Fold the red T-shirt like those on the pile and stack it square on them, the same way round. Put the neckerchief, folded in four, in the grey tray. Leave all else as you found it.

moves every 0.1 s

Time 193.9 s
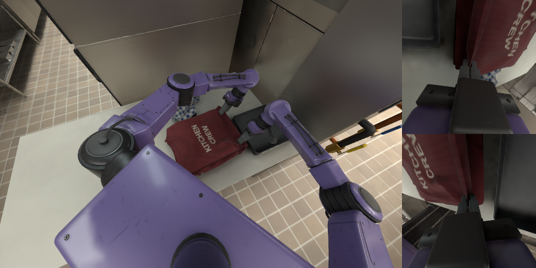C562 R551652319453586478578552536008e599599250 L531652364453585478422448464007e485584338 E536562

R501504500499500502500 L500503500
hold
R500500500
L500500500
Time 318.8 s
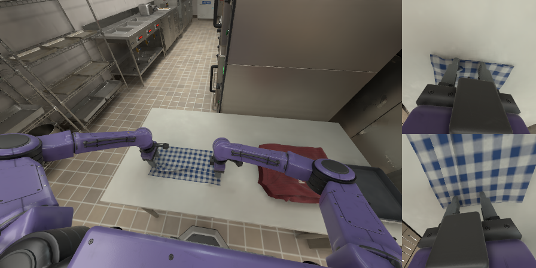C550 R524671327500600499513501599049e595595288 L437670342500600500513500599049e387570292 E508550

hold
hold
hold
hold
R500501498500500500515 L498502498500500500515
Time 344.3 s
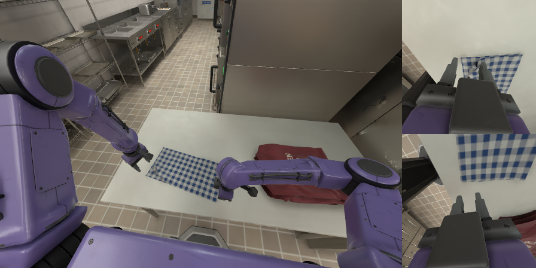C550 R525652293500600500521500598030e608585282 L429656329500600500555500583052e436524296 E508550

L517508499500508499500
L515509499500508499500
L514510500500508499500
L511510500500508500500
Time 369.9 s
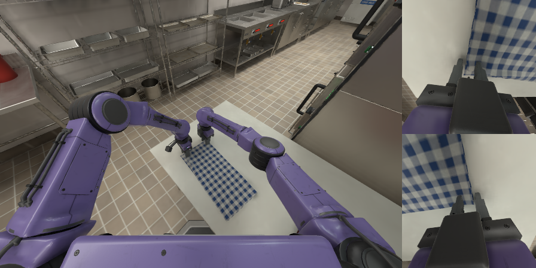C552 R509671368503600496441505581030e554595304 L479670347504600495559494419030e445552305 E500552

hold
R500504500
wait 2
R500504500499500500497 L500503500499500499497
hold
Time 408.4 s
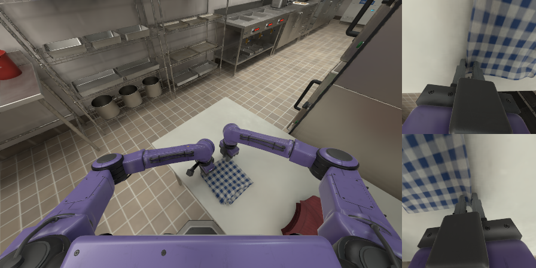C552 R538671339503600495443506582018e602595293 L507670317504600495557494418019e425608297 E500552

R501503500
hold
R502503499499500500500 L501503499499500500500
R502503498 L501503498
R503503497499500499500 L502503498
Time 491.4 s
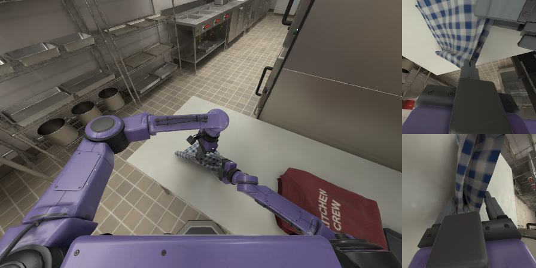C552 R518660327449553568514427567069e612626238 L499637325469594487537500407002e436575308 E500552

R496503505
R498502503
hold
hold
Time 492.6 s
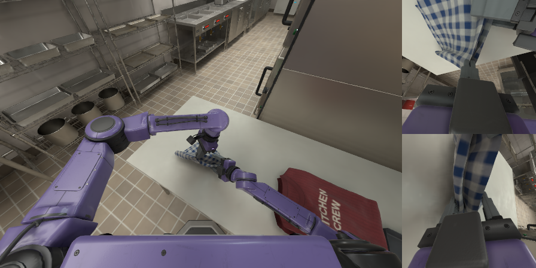C552 R517660330449553567514428568056e611627240 L499637325469594487537500407002e436575308 E500552

R500498502500500500497
hold
R500499501500500500497
hold
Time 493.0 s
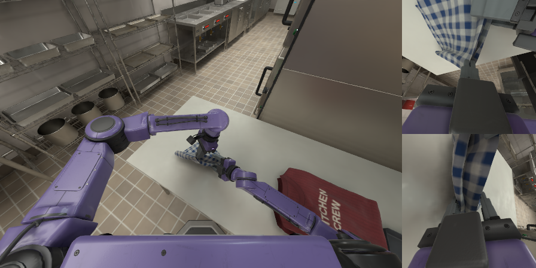C552 R517659330449553567514428568050e611627241 L499637325469594487537500407002e436575308 E500552

R500500500500500500497
hold
R500500499500500500497
hold
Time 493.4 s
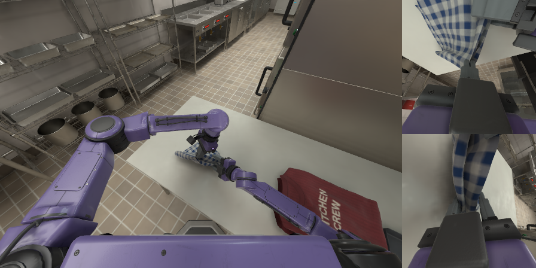C552 R517659330449553567514428568044e611627241 L499637325469594487537500407002e436575308 E500552

R500500500500500500497
hold
R500500500500500500497
hold
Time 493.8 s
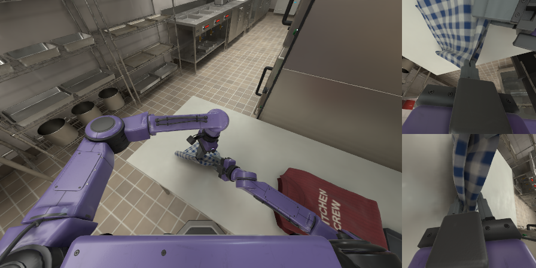C552 R517660330449553567514428568038e611627241 L499637325469594487537500407002e436575308 E500552

R500500500500500500497
hold
R500500500500500500497
R500500500500500500490
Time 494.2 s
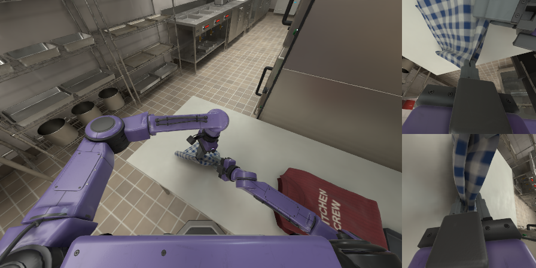C552 R517660330449553567514428568025e611627241 L499637325469594487537500407002e436575308 E500552

R500500500500500500490
R500499500500500500490
R500500500500500500490
R500500500500500500492
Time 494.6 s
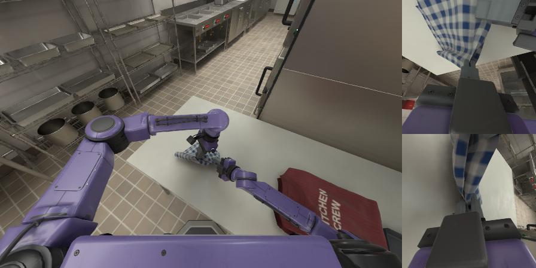C552 R517659330449553567514428568014e611627241 L499637325469594487537500407002e436575308 E500552

R500500500500500500493
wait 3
R500496502497499498500 L497498501501501498500
R499490504493498495500e504492523 L495496503503502496500
R499483508489497490500e506484543 L491493505505503493500
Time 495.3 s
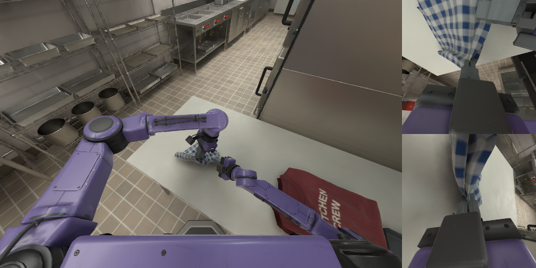C552 R517658331449556565512430570007e611626244 L498636325470595489536500407002e434575308 E500552

R498479509485496487500e506477556 L489492507507503491500
R499476510483495485500e502472563 L488491507508504489500
R500474510482495485500e495473560 L489491508508504489500
R501474510482495485500 L490491508508504489500
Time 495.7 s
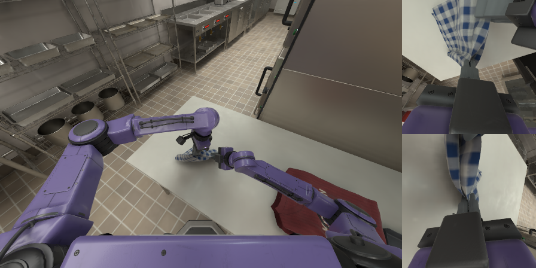C552 R517651334457575551498443582007e613618263 L495634327482598498532504405002e424578306 E500552

R501474511482495485500 L492491508507504489500e470515490
R500474511481494485500 L493493508507504488500e472517489
R500474512481494485500 L493493509508504488500
R500473511481494485500 L494493509508504489500
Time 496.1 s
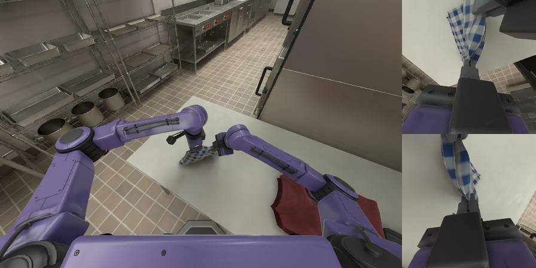C552 R518642338469590530484464592007e605611280 L492631330496600508529509405002e414582302 E500552

R500472509483495486500 L494492508508504489500
R500468505486498489500e478469534 L494488507506505491500
R499465502490501492500e483470527 L494483506504506493500
R498461498494505495500e489471520 L493474504502508497500
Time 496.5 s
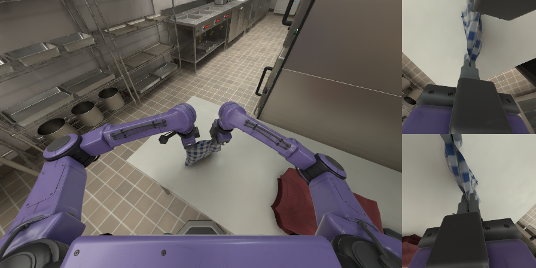C552 R518632341482597513477483596007e597601293 L490627333508598515524513404002e407585298 E500552

R497458496497508498500e495471515 L493465503501509499500
R495457494499509500500e497471512 L492457503501510500500
R495459493500509500500e498471510 L493456502500509500500
R495465492500507500500e498475508 L494461501500507500500
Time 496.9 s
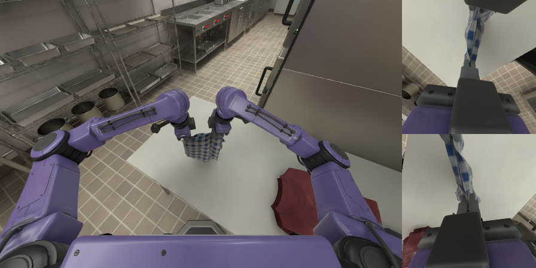C552 R516617339485598512486486598007e595591298 L487614334511598516514514402002e404579298 E500552

R496473493500506500500 L495469501500505501500
R497485495 L497481501500503501500
R499493498
hold
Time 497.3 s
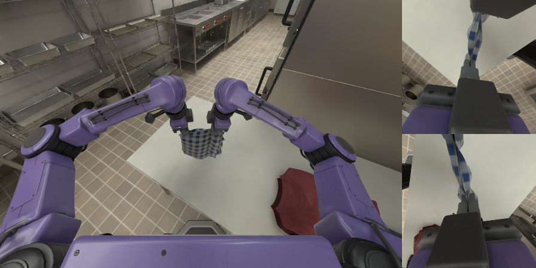C552 R515610338486598513491486599007e595585299 L486606334511598515509514401002e404574299 E500552

hold
hold
hold
hold
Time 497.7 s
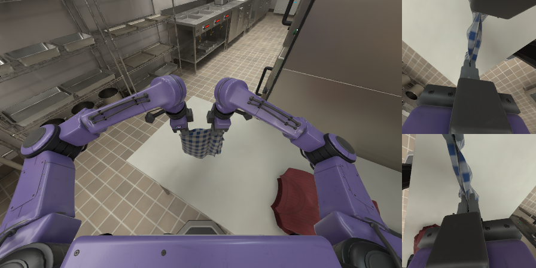C552 R515610337486598513491486599007e595585299 L486606334511598515509514401002e404574298 E500552

hold
hold
hold
hold
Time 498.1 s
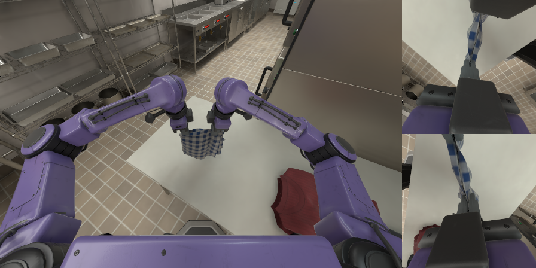C552 R515610337486598513491486599007e595585299 L486606334511598515509514401002e404574298 E500552

hold
hold
hold
hold
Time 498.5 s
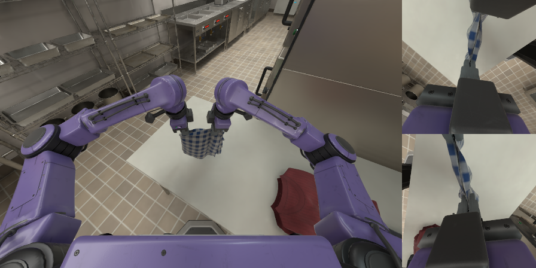C552 R515610337486598513491486599007e595585299 L486606334511598515509514401002e404574298 E500552

hold
hold
hold
hold
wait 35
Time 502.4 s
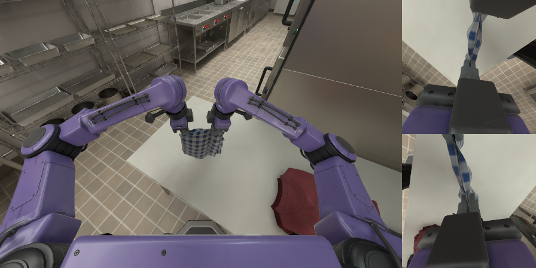C552 R515610337486598513491486599007e595585299 L486606334511598515509514401002e404574298 E500552

R498500519 L498500519e506505503
R497500532 L497500532e510508505
R498500516 L499500516
R502501483e509499496 L502501483
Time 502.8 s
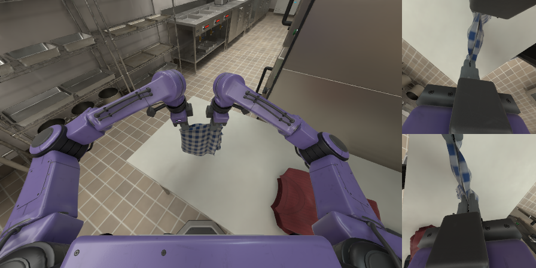C552 R514611343486598512491486599007e592585300 L486606340511598514509513401002e407576299 E500552

R504500453e522498490 L504500453
R506498446e523498489 L505498446
R502497477e508499496 L502498476
R498500518e492501504 L499500518
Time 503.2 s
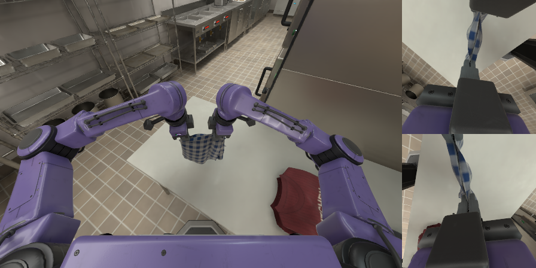C552 R515610332485598514491485598007e598585299 L487605329511598516509515402002e402574300 E500552

R495502550e477503511 L495502550
R495503555e476503511 L494503555
R498501521e491502504 L497501521
R502498480e509499496 L502498480
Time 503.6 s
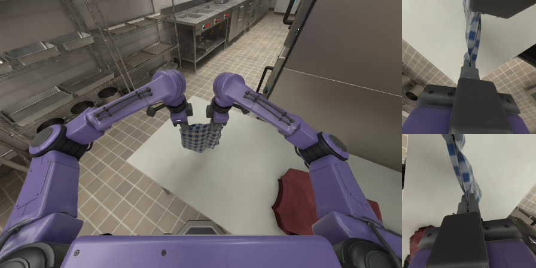C552 R514611344486598512491487599007e592585299 L486606341511598514509513401002e407575298 E500552

R505497449e522497490 L506497449
R506497446e523496489 L506497446
R502500479e508499496 L502500479
R498501520e492501504 L497501520
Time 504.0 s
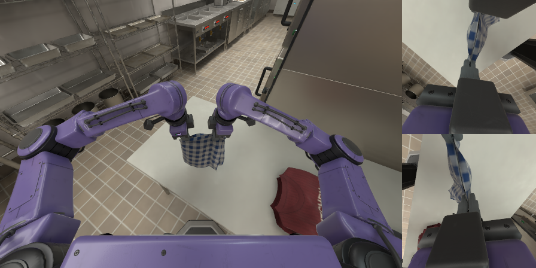C552 R515610332485598514491485598007e598585299 L487605329511598516509515402002e403574299 E500552

R494502549e479503510 L495502550
R495501553e476503511 L495502553
R498500520e491501504 L498500520
R503499480e508500496 L502499480
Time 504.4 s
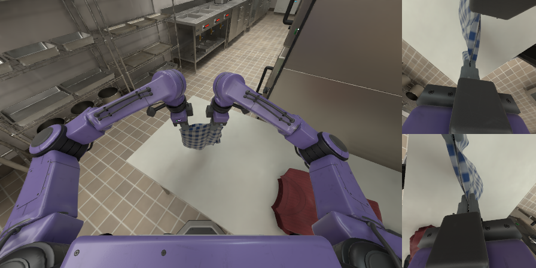C552 R514610343486598512491487599007e592585299 L486606340511598514509513401002e407575298 E500552

R505498450e521498490 L505497450
R505498446e523497489 L505498446
R502499479e509497496 L502499479
R499500517e492500504 L498501517
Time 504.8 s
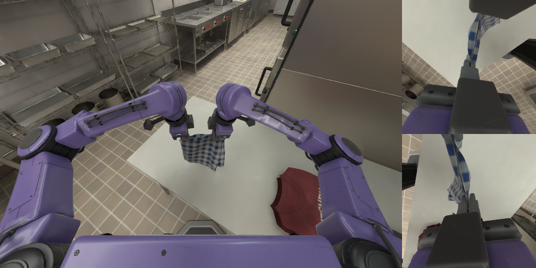C552 R515610332485598514491485598007e598585299 L487605329511598516509515402002e403574299 E500552

R497502531 L497502531
hold
L499500506
hold
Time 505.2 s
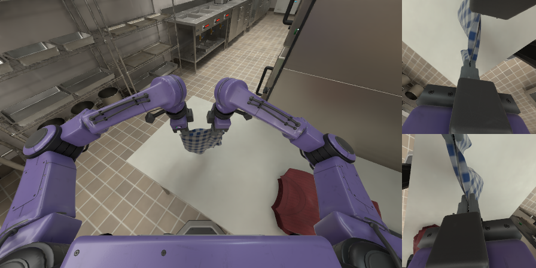C552 R515610337486598512491486599007e595585298 L486606334511598515509514401002e405575298 E500552

hold
hold
hold
hold
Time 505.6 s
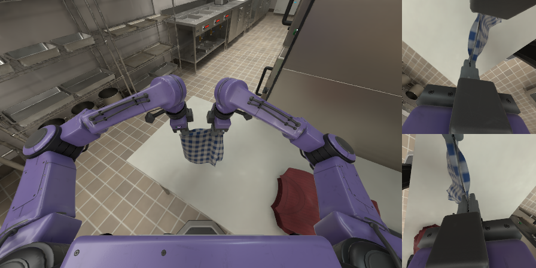C552 R515610337486598513491486599007e595585299 L486606334511598515509514401002e405575298 E500552

hold
hold
hold
hold
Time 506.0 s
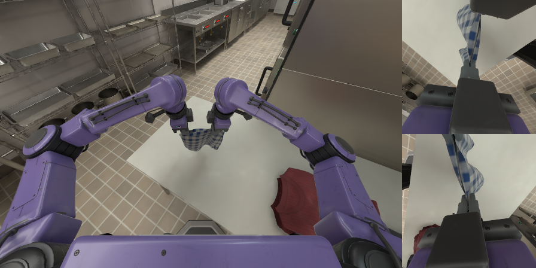C552 R515610338486598513491486599007e595585299 L486605334511598515509514401002e404575299 E500552

hold
hold
hold
hold
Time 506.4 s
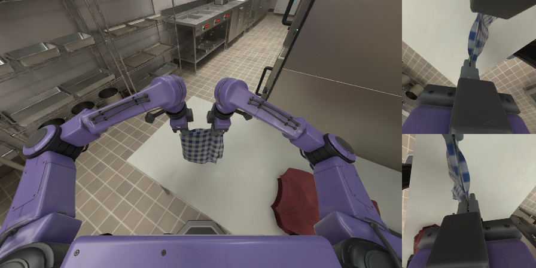C552 R515610337486598513491486599007e595585299 L486606334511598515509514401002e405575298 E500552

hold
hold
hold
hold
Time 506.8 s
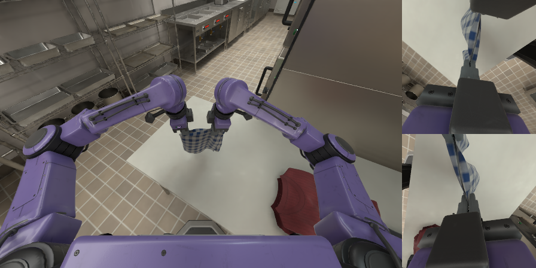C552 R515610337486598513491486599007e595585299 L486606334511598515509514401002e405575298 E500552

hold
hold
R500499500
hold
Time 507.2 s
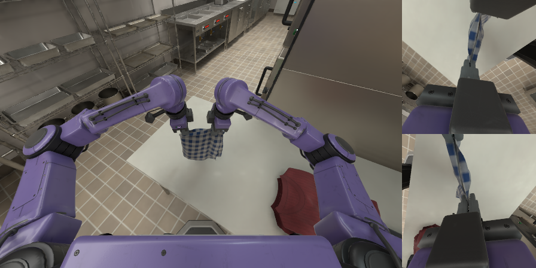C552 R515610337486598513491486599007e595585299 L486606334511598515509514401002e405575299 E500552

hold
hold
hold
hold
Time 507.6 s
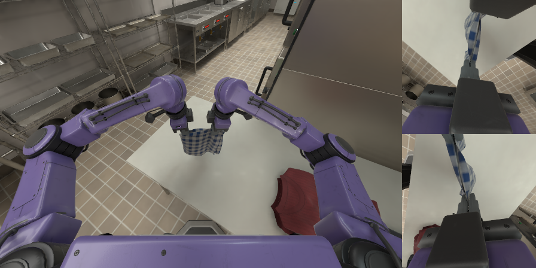C552 R515610338486598513491486599007e595585299 L486606334511598515509514401002e405575299 E500552

hold
hold
hold
hold
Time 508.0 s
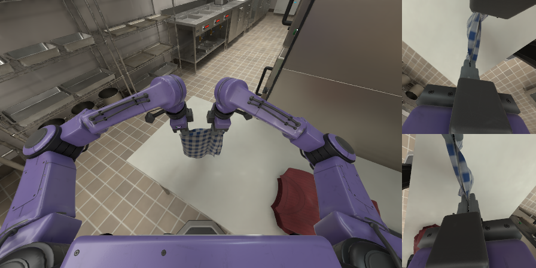C552 R515610338486598513491486599007e595585299 L486606334511598515509514401002e405575299 E500552

hold
hold
hold
hold
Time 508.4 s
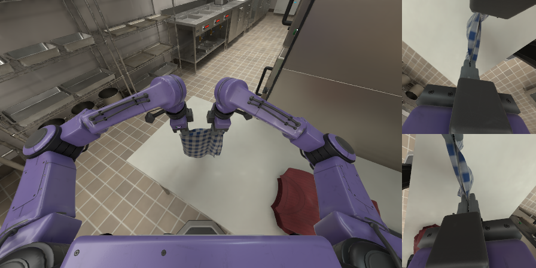C552 R515610338486598513491486599007e595585299 L486606334511598515509514401002e405575299 E500552

hold
hold
hold
hold
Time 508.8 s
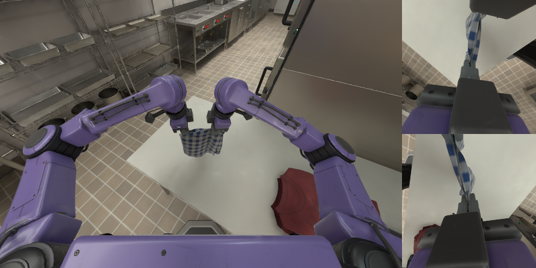C552 R515610338486598513491486599007e595585299 L486606334511598515509514401002e405575299 E500552

hold
hold
hold
hold
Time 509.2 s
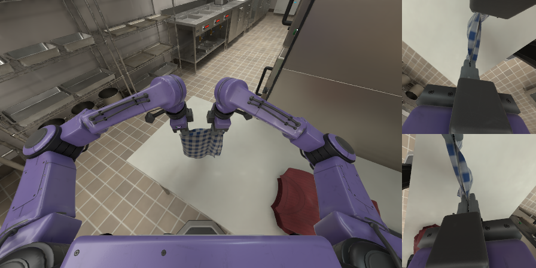C552 R515610338486598513491486599007e595585299 L486606334511598515509514401002e405575299 E500552

hold
hold
hold
hold
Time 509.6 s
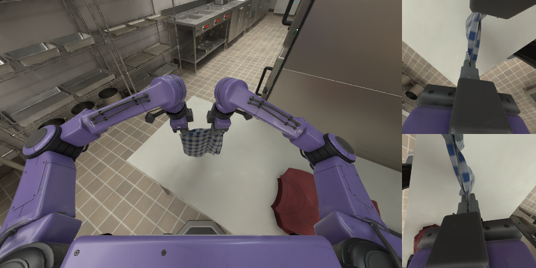C552 R515610338486598513491486599007e595585299 L486606334511598515509514401002e405575299 E500552

hold
hold
hold
hold
